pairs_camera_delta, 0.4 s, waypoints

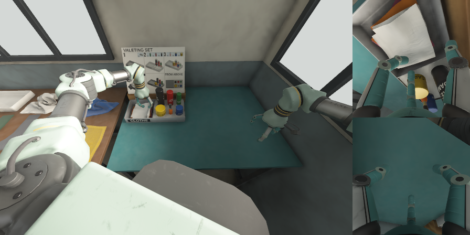R 449 74 619, 0 64 77, -100 -6 5, 100, tips 0 -58 147, 51 29 147, -50 29 147. L -213 -88 809, 0 64 77, -3 -77 64, 72, tips 0 85 146, 13 -8 147, -27 -16 146. Base. Head 22 50. Camera 654, 0 -64 -77

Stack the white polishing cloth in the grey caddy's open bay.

R: position x=+0 y=+0 z=+0 grip=+1 thumb thumb_x=+0 thumb_y=+0 thumb_z=+0 index index_x=+0 index_y=+0 index_z=+0 middle middle_x=+0 middle_y=+0 middle_z=-1 | L: position x=-8 y=-22 z=-40 rotation rx=-0.1 ry=+0.0 rz=+0.0 grip=-1 thumb thumb_x=+0 thumb_y=+0 thumb_z=+0 index index_x=+0 index_y=+0 index_z=+0 middle middle_x=+0 middle_y=+0 middle_z=+0
